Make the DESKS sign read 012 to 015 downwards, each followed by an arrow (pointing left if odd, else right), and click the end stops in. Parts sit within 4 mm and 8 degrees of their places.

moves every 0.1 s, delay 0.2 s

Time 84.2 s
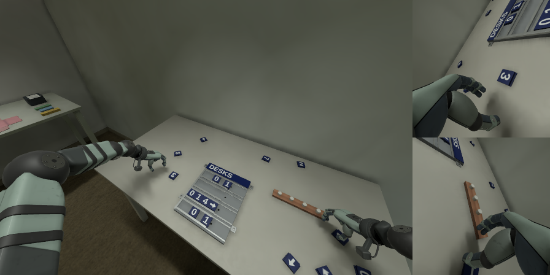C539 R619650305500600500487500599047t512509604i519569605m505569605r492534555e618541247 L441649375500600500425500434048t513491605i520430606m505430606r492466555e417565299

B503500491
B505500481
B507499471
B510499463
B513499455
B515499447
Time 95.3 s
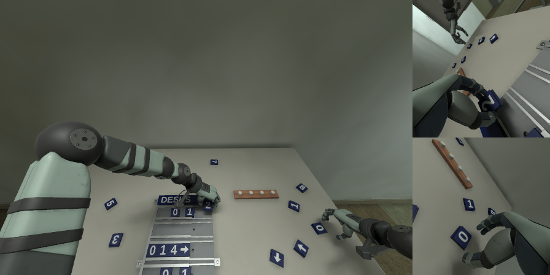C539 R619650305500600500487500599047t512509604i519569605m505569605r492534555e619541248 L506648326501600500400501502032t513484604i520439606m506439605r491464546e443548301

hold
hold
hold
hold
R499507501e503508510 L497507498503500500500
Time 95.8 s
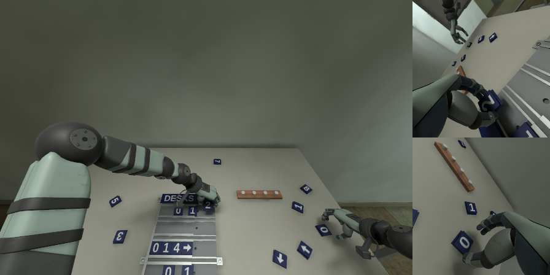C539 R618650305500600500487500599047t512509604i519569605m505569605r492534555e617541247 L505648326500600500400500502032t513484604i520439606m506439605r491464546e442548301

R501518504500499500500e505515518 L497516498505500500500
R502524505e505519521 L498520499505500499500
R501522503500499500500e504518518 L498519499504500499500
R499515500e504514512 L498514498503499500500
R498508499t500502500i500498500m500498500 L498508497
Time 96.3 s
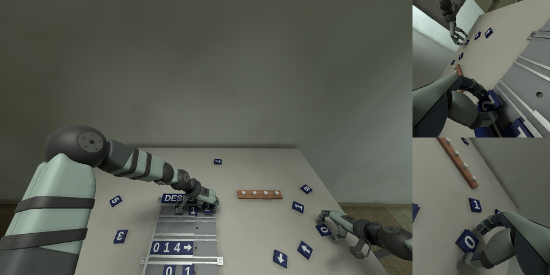C539 R619659306500600500485500599047t512509604i519569605m505569605r492534555e619547254 L504655326501600506400501502032t513484604i520439606m506439605r491464546e442552303

Rt500505500i500495500m500495500 L498504496
R499501499t500505500m500495500 L498502496
Rt500505500i500495500m500495500 L498501496499500500500
Rt500505500i500495500m500495500 L498501497497500500500t502489498i500505499m499505499
Ri500495500m500495500 L497501498496500500500t501496500i500502500m500502500
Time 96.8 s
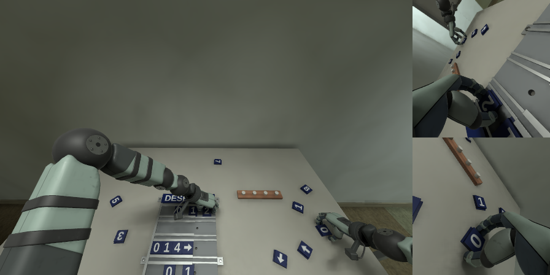C539 R619662307500600500485500599039t512512605i519564605m505564605r492534555e620550256 L504658325500600507400500501032t512484604i519439605m506439605r491464546e443553304

R500500499i500495500m500495500 L496500498495501500500t500501500i500499500m501500500
R500499499t500501500i500495500m500495500 L495499499496501500500m501500500
R499498499t500505499i500499499m500499499 L495499500497500500500t500501500i500499500m500499500
R499494498t501511499i500497499m500497499r500500498 L491498501i500499500
R498488499t501517497i500495499m500495498 L485498501t501503500i500497500m500497500
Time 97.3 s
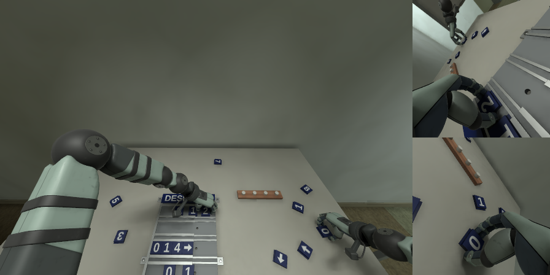C539 R619661307500600500485500599034t512512605i520559605m505559606r492534555e620549256 L502658324501600500400501502036t512486604i520438606m506438606r491464546e442554304

R490483503501497499500i499493499m500494498r500500497 L481498500t501506500i500493500m500493500r500501503
R479480507501493499500t501515497i499491498m500492497 L478499500t500505500r500501504
R463478513500487500500m500491497r500500498 L478499500t500502500r500500505
R449477518500482500500r500500498 L478499500r501501505
R441479519500479500500 L483499499r501501504
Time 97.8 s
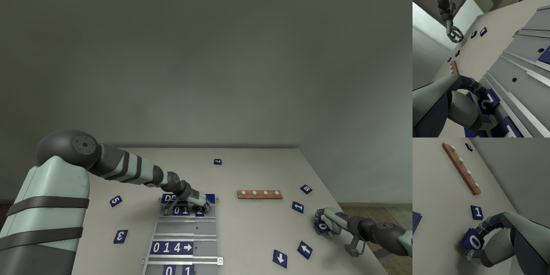C539 R611653310500600501475499597032t513514604i520559605m506559605r492534552e615542258 L493657325501600500400501501048t512491605i520431606m506431606r491465550e435553302

R438483516500478500500m499492498r500500498 L488499499r500501503
R437489513500477500500 L494495499
R437494511500477500500t501516497r500500498 L497489500500499500500r500500501
R437496507500478500500 L494484503500495500500
R437497504500478500500 L489482508500489500500
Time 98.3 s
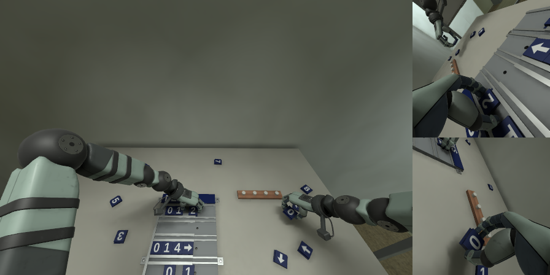C539 R578646319500600500439500579032t512514604i520559605m505559605r492534549e603535269 L488655325501600500400501501048t512491604i520430606m506431606r491466555e432551300

R436499501500477500500r500501499 L479484516500480500500
R436500498500477500500 L471488523500471500500
R437501495500478501500 L466492527500466500500
R437502492500478501500 L464493529500464500500
R437504488500477500500r500501499 L465494529500464501500e484499491
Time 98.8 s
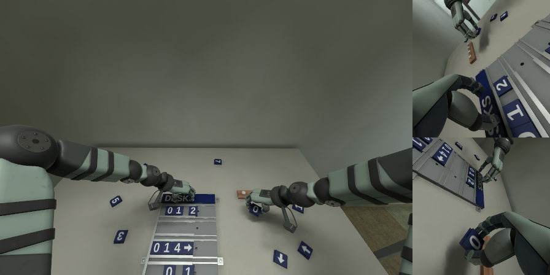C539 R545646319500600500412500547032t512514604i520559605m505559605r492535548e586535283 L476648334501600500408501461048t512491604i520430606m506431606r492466555e423546294

R438506485501478500500 L465495529500464501500
R440507482501479500500 L465496529501463500500
R445507482500480500500 L465497529501463500500
R458506485500485500500 L466498529500464501500
R473506489500490501500 L466499529500464501500
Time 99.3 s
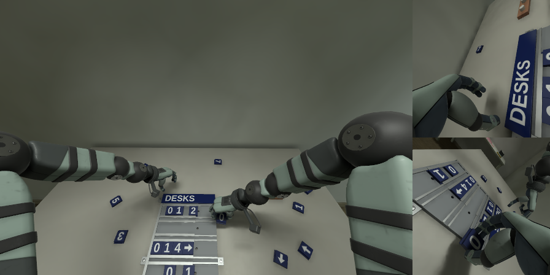C539 R512649311500600500400500509032t512514604i520559605m505559605r492536547e564539293 L457646350501600500453501412048t512491604i520430606m506431606r492466555e418545290

R489503494 L467500528500464501500
L467501528500463500500
L467501529501463500500
L466503529501464501500
L466504529500463501500
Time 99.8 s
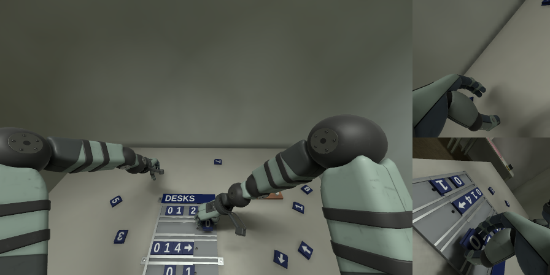C539 R505651308500600500400500500032t512514604i520559605m505559605r492536547e558541295 L438647366500600500518500402048t512491604i520430606m506431606r492466555e424548295

L466505528500464500500
L468506527500465500500
L469508525500467500500
R500500499 L478506518500475500500
L486504511501484501500
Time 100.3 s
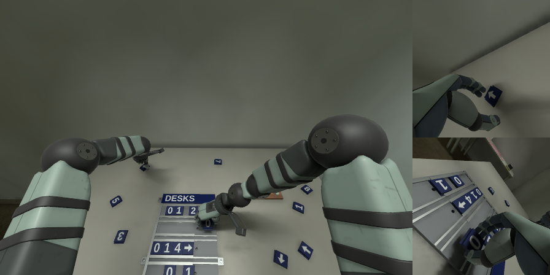C539 R505651308500600500400500500032t512514604i520559605m505559605r492536547e558541294 L420650381500600499574500433048t512491604i520430606m506431606r492466555e437565306

L494501505501493501500
hold
L500498499
hold
hold
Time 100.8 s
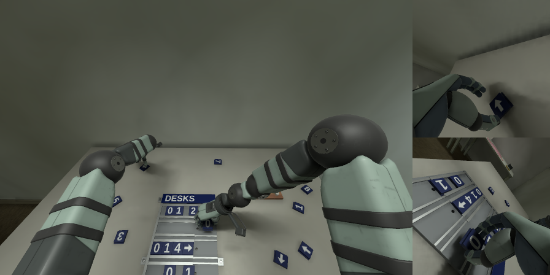C539 R505651308500600500400500500032t512514604i520559605m505559605r492536547e558541295 L416652385500600500583500445048t512491604i520430606m506431606r492466555e442573308

hold
R502499499 L501498498
R503499499 L502498498
L502498498
hold
hold
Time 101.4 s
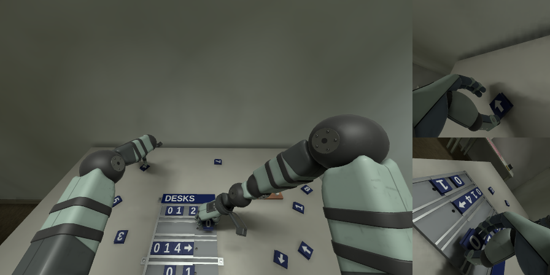C539 R505651308499600500400499500032t512514604i520559605m505559605r492536547e559541294 L416651385500600500583500444048t512491604i520430606m506431606r492466555e442573308

R499506498503499500500 L500506499
R498512497506499499500 L500513500
R498514497507499499500 L500518500
R499512498506500500500 L499516499
R500510498 L500512498
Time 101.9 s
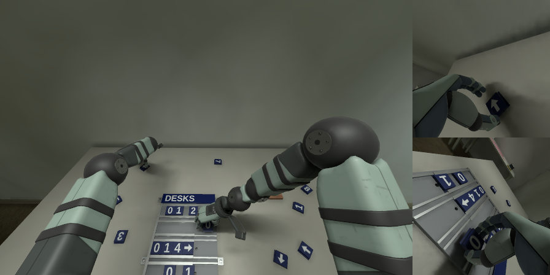C539 R505655308500600507400500499032t512514604i520559605m505559605r492536547e556543296 L416656385500600500583500444048t512491604i520430606m506431606r492466555e443578309

R501507498 L501507498t500498500i500501500m500502500
R500504497 L501503498t500495500i500504500m500506500
R499502495 Lt500495500
R499501495498500500500 Lt500495500i500505500m500506500
R499500496497500500500t501512498i499494499m500494498 Lt500496500i500505500m500506500
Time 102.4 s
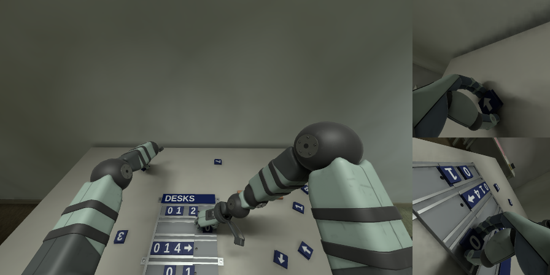C539 R504658307500600509400500499032t512514604i520559605m505559605r492536547e555546298 L416660385499600500583501444041t513487605i520433606m506435606r492466555e443581309

R499500498495500500500t501504500i500498500m500498500 Lt500496500i500506500m500506500
R498499498494500500500t501500500i500501500m500501500 Lt500501500i500506500m500501500
R497499499495500500500t501500500 Lt500499499i500502499m500502499
R495498500t501500500i500501500m500501500 L501498498t500492499i500503499m499504499
R492498501499500500500t501499500i500501500m500501500 L500493498t501486498i500504499m499506498r500500497
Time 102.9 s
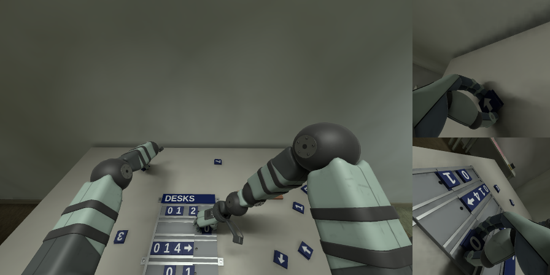C539 R503658306500600501400500499035t512512605i520560605m505560606r492536547e555547298 L416660385499600500583501444035t512487605i520439606m506439606r492466555e443581309

R488498502t500497500i500503500m500503500 L501487497t501483497i499506499m500507498
R484498501t500494500i500508500m500508500r500499502 L506483494500504500500t501485497
R482499500t500496500i500508500m500508500r500499504 L512480490500511500500t501485497i499508499m500508498r500500498
R481499499t500499500r500499504 L522478483500520500500r500500498
R481499498t500502500r500499505 L532477476500527500500r500500498
